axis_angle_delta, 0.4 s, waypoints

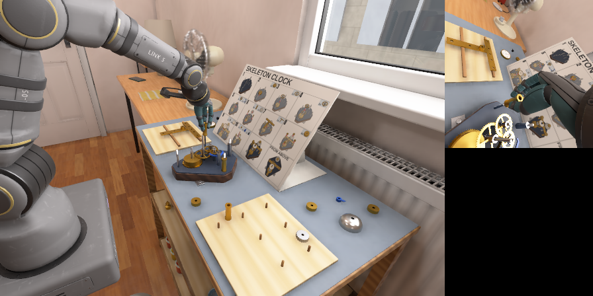R 495 183 120, 0 0 -100, 79 61 0, 9, tips 12 29 105, 20 49 106, 5 52 105. Base. Camera 220 -437 428, 42 76 -50, 88 -48 1

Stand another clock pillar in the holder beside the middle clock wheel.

position: -0.1 0.0 -0.3; gripper: 0.0; thumb: 0.0 0.3 0.0; index: -0.1 -0.3 -0.1; middle: 0.0 -0.1 0.0
